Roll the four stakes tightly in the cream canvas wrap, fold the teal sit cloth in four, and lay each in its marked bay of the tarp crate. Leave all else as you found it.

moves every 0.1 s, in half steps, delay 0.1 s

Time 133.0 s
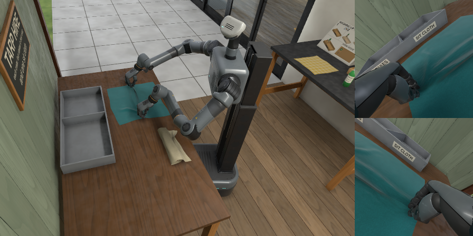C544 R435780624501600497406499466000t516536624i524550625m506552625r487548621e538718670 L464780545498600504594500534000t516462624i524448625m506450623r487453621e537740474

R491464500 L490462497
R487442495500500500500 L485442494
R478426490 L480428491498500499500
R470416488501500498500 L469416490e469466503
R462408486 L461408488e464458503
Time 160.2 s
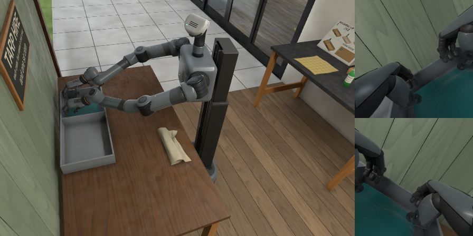C544 R343768565471592475411464471028t516525623i526570624m506569624r486567621e457713622 L355767532461592505590536524027t517475624i526431624m506431625r486432621e476719496

R538424514507498483500i500498500m500499500r500501500 L540424515503504481500
R554432518507496483500i500498500e504426564 L554432518503504481500
R570444523507496483500 L569446524502502483500i500501500
R581460527506498485500 L580460528502502483500
R590474531503498486500 L589474533502502485500
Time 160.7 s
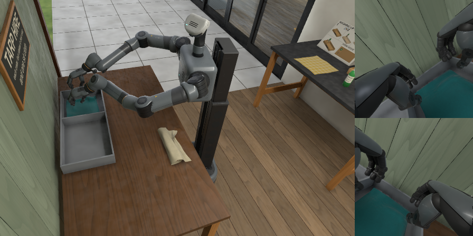C544 R357750570485597480408479467026t517525623i525568625m506568625r486568621e457694638 L369750537476597509595521523027t517475624i525432625m506432625r486432621e476709483

R594478533503498486500 L594478533503502486500e514496462
R596480533505498487500 L595482534503502486500e514496467
R595482532505498487500 L594482533503502486500e512498475
R587484529505498487500 L588484530502502488500e508498482
R575484525504498489500 L577486526501502489500
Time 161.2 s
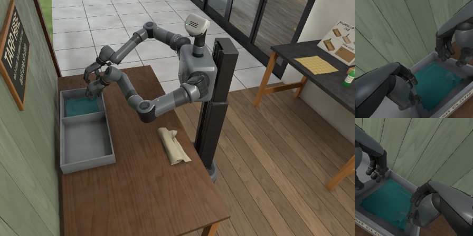C544 R383745579496599484407490465026t517525623i525568625m506568625r486568621e468686658 L394744546488599512597509521026t517475624i525432625m506432625r486432621e480709473

R556488519503498490500 L555490521500500491500
R533494511501498494500 L533494514501500494500
R516498504 L517498507
hold
L500502500501500498500
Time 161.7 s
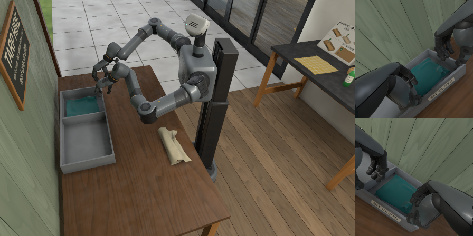C544 R394743583501599486407496464026t517525623i525568625m506568625r486568621e475681665 L405742550493599513598504520026t517475624i525432625m506432625r486432621e481709471

hold
L500500500 B499500501
B492500508
B479500522
R505496496 L505496498 B465499539
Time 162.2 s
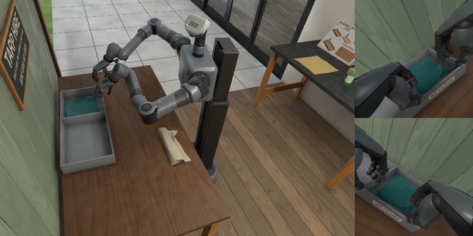C544 R395743581502599486407497462026t517525623i525568625m506568625r486568621e476681665 L407743548494599513598503522026t517475624i525432625m506432625r486432621e483709470

L511492497 B454498552
L510492494 B445497561
L506496497500498500500 B441496564
R502498501 B442497562
B446497555
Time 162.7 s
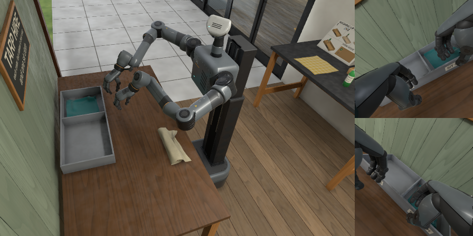C544 R423742552505599487418496443026t517525623i525568625m506568625r486568621e481682653 L442742522491599511590503543026t517475624i525432625m506432625r486432621e527709464

L495502504 B454498547
R496502503 B466499537
B480499520
R493506501e502490501 L493504501
R490508501e502490501
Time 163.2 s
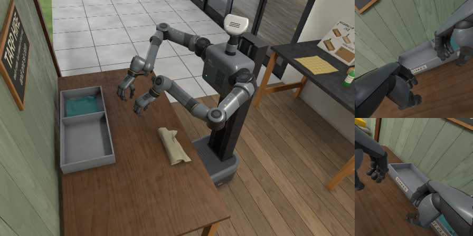C544 R444742539506599488426496433026t517525623i525568625m506568625r486568621e489682645 L467742512489599510583504555026t517475624i525432625m506432625r486432621e564709466

R492504502e500498500 L493504501
L500500500500502500500
hold
L504498500
hold
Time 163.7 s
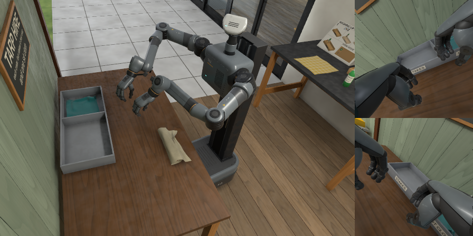C544 R443742540506599487426496433026t517525623i525568625m506568625r486568621e490681645 L466742513490599510584503554026t517475624i525432625m506432625r486432621e564709466

hold
hold
hold
R516500493500502500500t500495500i500505500m500505500r500505500 L512502491500502500500t500504500i500496500m500496500r500495500
R529504484502504501500t500490500i501511500m500511500r499511500 L524506477500504500500t500510500i501490500m500490500r499490500
